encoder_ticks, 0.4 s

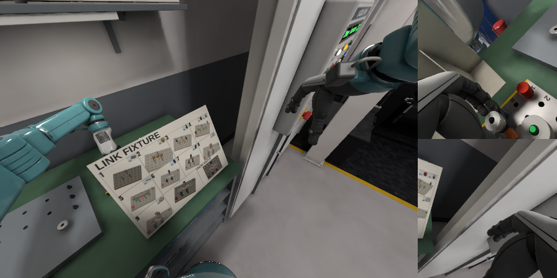R joints 88 48 -45 131 74 -115 68, 405 -208 357, 0 0 -100, 100 0 0, 96, tips 15 -12 123, 21 106 124, 4 106 125. L joints 77 41 -75 39 104 -110 -137, 477 396 90, 0 0 -100, 73 68 0, 39, tips 16 -19 125, 24 -73 126, 6 -73 125. Torso joints 357. Base. Camera 134 2 557, 72 2 -69, 3 -100 0
3053,2591,1542,3537,2890,739,2823,96,15,-12,123,21,106,124,4,106,125,2930,2509,1199,2489,3226,797,489,39,16,-19,125,24,-73,126,6,-73,125,357,0,0,2048

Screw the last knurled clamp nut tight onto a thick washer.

3054,2590,1542,3538,2891,738,2824,96,15,-12,123,21,106,124,4,106,125,2916,2668,1193,2740,3282,806,566,38,15,-20,125,24,-73,126,6,-73,125,357,0,0,2048
